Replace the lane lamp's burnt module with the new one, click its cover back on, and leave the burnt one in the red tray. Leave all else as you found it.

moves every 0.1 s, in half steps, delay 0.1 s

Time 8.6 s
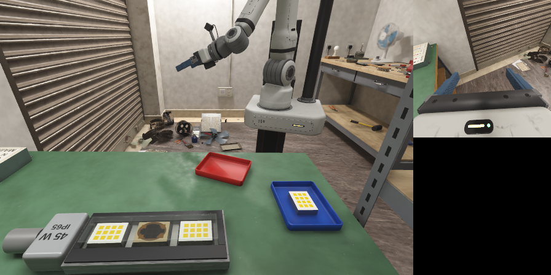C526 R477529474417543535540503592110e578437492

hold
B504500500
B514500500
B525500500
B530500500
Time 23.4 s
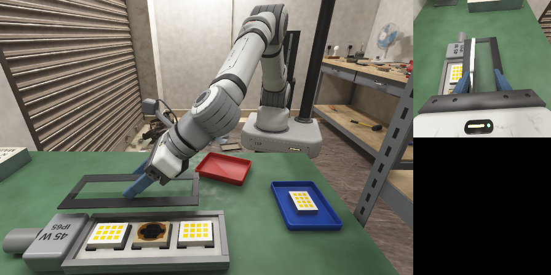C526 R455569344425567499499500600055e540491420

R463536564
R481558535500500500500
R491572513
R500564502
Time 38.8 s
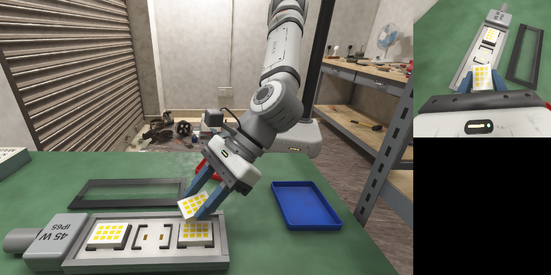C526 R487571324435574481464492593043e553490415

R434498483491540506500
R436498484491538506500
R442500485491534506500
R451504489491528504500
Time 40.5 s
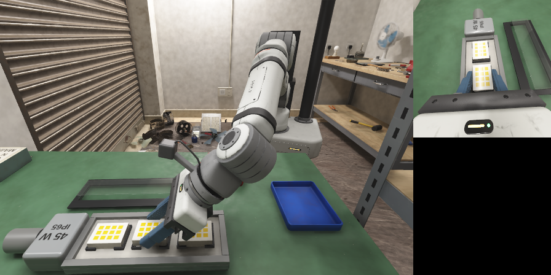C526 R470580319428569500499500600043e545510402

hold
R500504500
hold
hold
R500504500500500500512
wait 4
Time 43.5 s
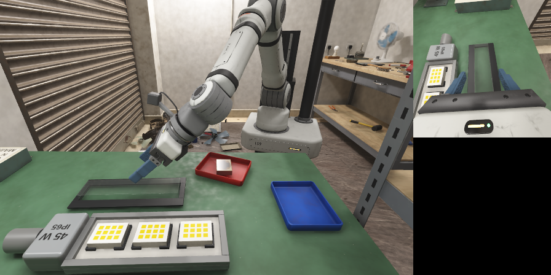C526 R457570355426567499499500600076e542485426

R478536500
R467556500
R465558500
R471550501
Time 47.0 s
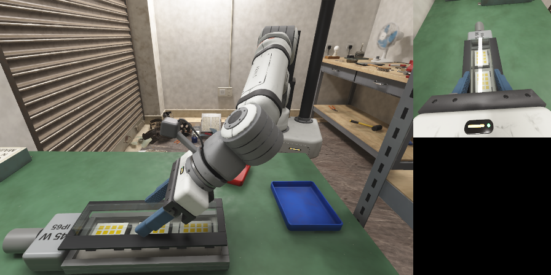C526 R470572319425566499499500600055e546507404

hold
hold
R500498500
hold
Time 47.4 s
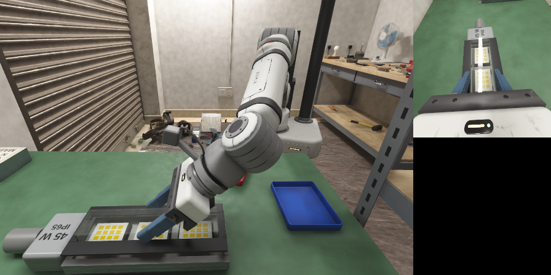C526 R470574319425566499499500600055e546508403

hold
R502504502504500499500
R502512502507500497500
R502516502507500497500
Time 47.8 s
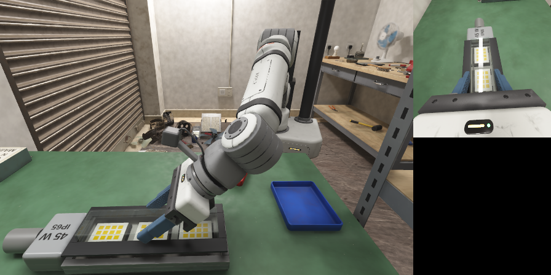C526 R470575319426567501499498600055e546509402

R500514502
R498508502
R494502501
R496500499
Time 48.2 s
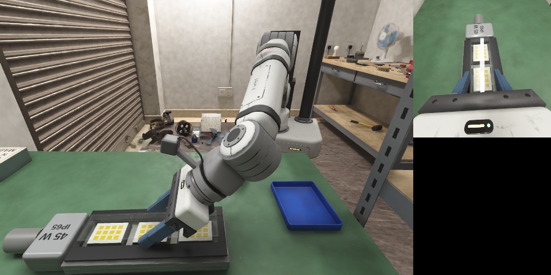C526 R470577319426567502499496600055e546510402

R498502500500500502500
R498504498
R499502496
R500506498496500499500
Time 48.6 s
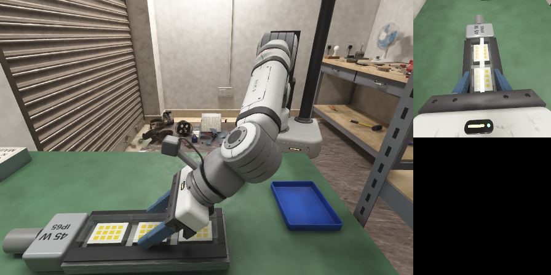C526 R470577319425567501499497600055e546511401

R500510500494500501500
R500518500
R500526500498500500500
R500534500
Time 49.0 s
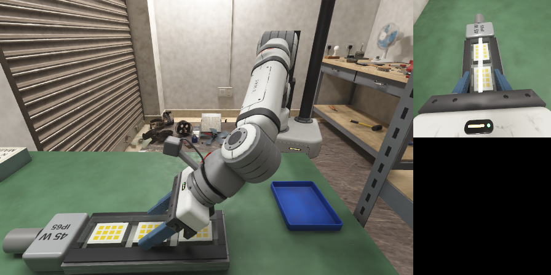C526 R470578319425566499499500600055e546510402

R500540500
R500542500
R498538500
R498528500
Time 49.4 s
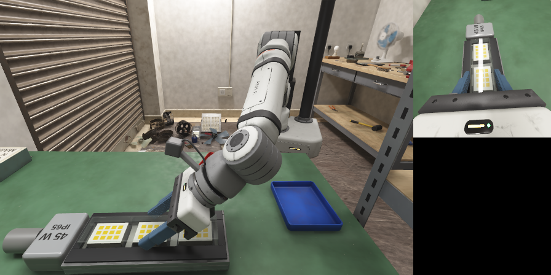C526 R470579319424565499499501600055e546510402

R498516500
R500506500
R500498500
R500496500
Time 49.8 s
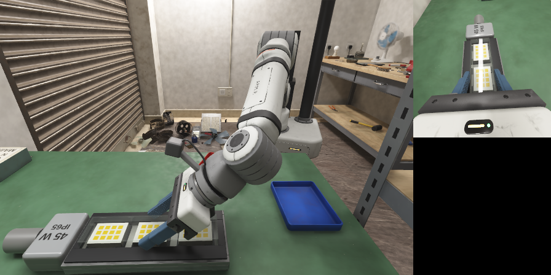C526 R470579319424565499499501600055e546509402

hold
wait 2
R498500500500500498517
hold
hold
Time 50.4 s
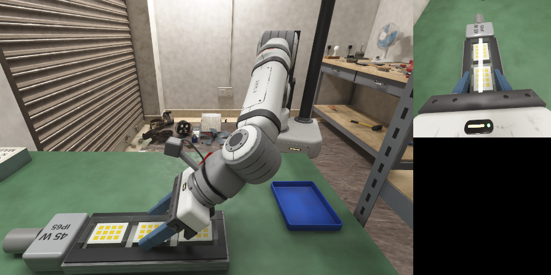C526 R470579319425566499499501600055e546509402

hold
hold
hold
R502498500
R502484500
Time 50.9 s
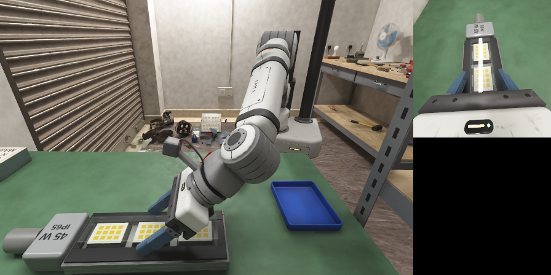C526 R470579319425566499499500600072e546510402

R504468501500500500537
R516446501
R535432500
R555426500
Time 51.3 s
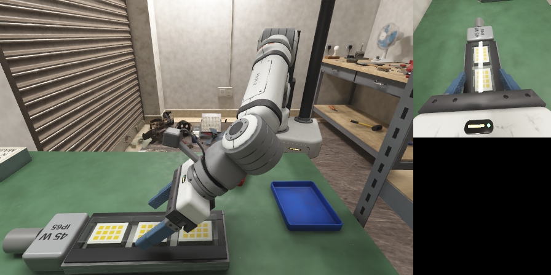C526 R472571319425566499499500600087e548505404

R565430502
R569434501
R565438502
R553452502
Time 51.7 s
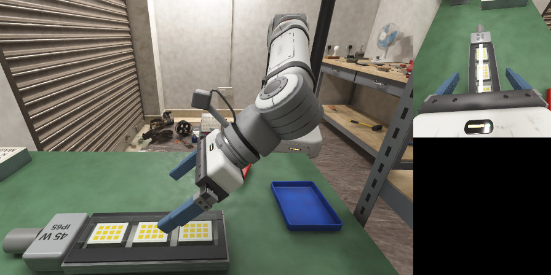C526 R483559319425566499499501600109e554499407

R535466500
R518484499
hold
hold
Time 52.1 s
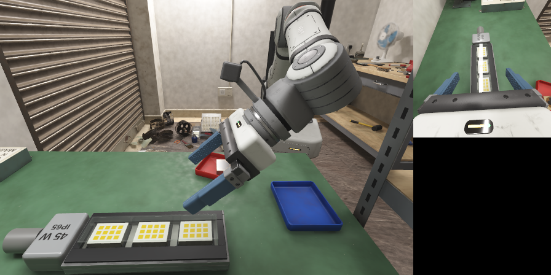C526 R491551319425566499499500600109e558495409

hold
hold
hold
hold
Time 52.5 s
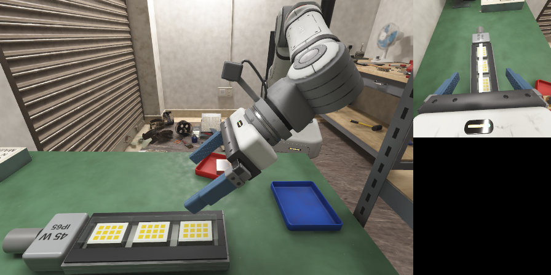C526 R491551319425566499499500600109e558495409

hold
hold
hold
hold
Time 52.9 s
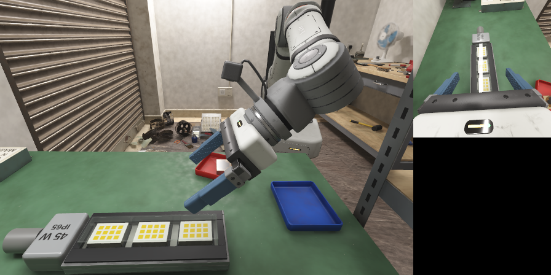C526 R491551319425566499499500600109e558495409

done
